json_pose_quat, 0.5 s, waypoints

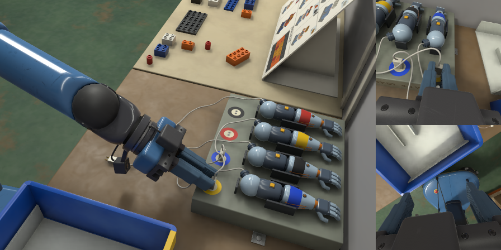R 458 59 175, 0 0 -100, 0 -100 0, 94. L 619 378 66, 81 35 -46, 39 -92 0, 13. Camera 822 59 576, -44 55 -71, 75 66 5
{"right": {"position": [0.458, 0.059, 0.175], "rotation": [0.000, -1.000, 0.000, 0.000], "gripper": 0.094}, "left": {"position": [0.619, 0.378, 0.066], "rotation": [0.105, -0.838, -0.172, -0.507], "gripper": 0.013}}

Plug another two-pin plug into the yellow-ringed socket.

{"right": {"rotation": [0.001, -1.000, 0.000, -0.001]}, "left": {"position": [0.619, 0.377, 0.066], "rotation": [0.105, -0.838, -0.173, -0.508], "gripper": 0.027}}
